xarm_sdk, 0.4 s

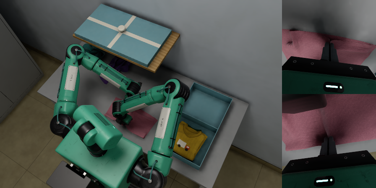R 331 113 33, 6 0 -100, -4 -100 0, 2. L 445 111 33, -7 0 -100, -4 -100 0, 2. Base. Camera -96 -393 1452, 39 32 -86, 52 -85 -8
right.set_servo_cartesian([330.7, 112.6, 32.7, -179.9, -3.3, -2.2])
right.set_gripper_position(15)
left.set_servo_cartesian([445.4, 110.7, 32.8, -179.9, 4.0, -2.2])
left.set_gripper_position(16)
base.move(0.0, 0.0, 0.0)

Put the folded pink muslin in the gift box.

right.set_servo_cartesian([331.0, 112.8, 50.9, -179.9, -3.3, -2.3])
right.set_gripper_position(0)
left.set_servo_cartesian([445.4, 110.5, 51.5, -179.9, 4.0, -2.2])
left.set_gripper_position(0)
